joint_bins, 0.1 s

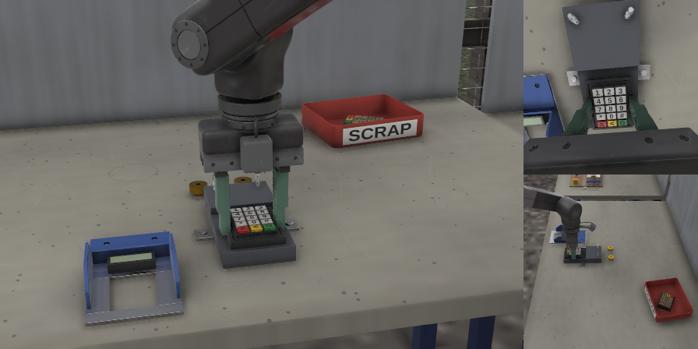R joints -20 32 91 0 57 -135, 516 96 34, 0 0 -100, -43 -90 0, 53. Torso joints 384. Base. Camera -78 519 390, 74 -55 -38, -60 -80 -1

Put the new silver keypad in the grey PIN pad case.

128 128 128 128 128 128 215 128 128 128 128
